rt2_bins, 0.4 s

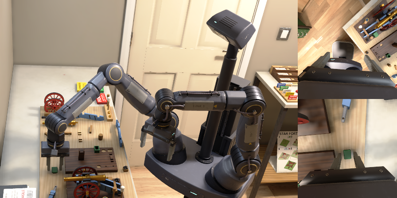R 508 -445 35, 0 0 -100, 71 -70 0, 38. L 372 -65 251, 0 0 -100, 0 -100 0, 110. Base. Camera 1512 482 1208, -76 -41 -50, -54 83 14

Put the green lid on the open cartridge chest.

0 128 128 121 128 128 128 255 128 128 128 128 128 128 0 128 128 128
